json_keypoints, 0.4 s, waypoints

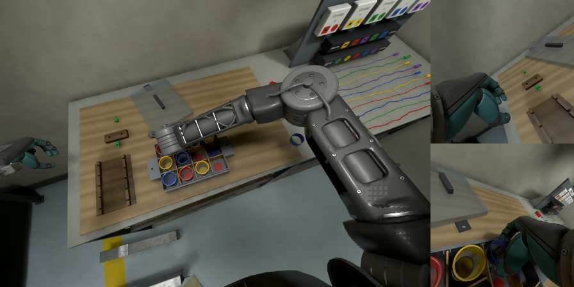R 525 -32 78, -1 -1 -100, 70 -72 1, 58, tips 15 10 124, 24 83 126, 6 83 126, -10 42 61. L 546 420 200, 0 0 -100, -100 1 0, 27, tips 15 -26 124, 23 -68 125, 6 -68 125, -10 -40 66. Base. Camera 216 -20 694, 38 -14 -91, -34 -94 0
{"right": {"points": [526.1, -30.1, 197.6, 498.2, -3.9, 77.4, 552.6, -59.6, 77.8], "thumb": [14.5, 10.1, 124.4], "index": [24.0, 82.6, 125.5], "middle": [6.4, 83.2, 125.7], "ring": [-9.9, 41.6, 60.8]}, "left": {"points": [546.6, 419.9, 320.2, 522.8, 420.1, 200.3, 570.0, 419.7, 200.2], "thumb": [14.7, -25.7, 124.2], "index": [23.4, -67.7, 125.0], "middle": [6.2, -68.1, 125.1], "ring": [-10.1, -40.1, 65.9]}, "base": [0.0, 0.0, 0.000]}

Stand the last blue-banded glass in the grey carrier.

{"right": {"points": [519.2, -51.4, 229.8, 488.0, -26.2, 109.6, 549.3, -79.8, 110.0], "thumb": [14.6, 8.2, 124.4], "index": [24.0, 84.7, 125.5], "middle": [6.4, 84.7, 125.8], "ring": [-9.9, 40.6, 65.1]}, "left": {"points": [546.7, 419.8, 320.3, 522.7, 420.0, 200.3, 570.2, 419.6, 200.2], "thumb": [14.8, -25.4, 124.3], "ring": [-10.2, -40.1, 66.0]}, "base": [0.0, 0.1, 0.000]}
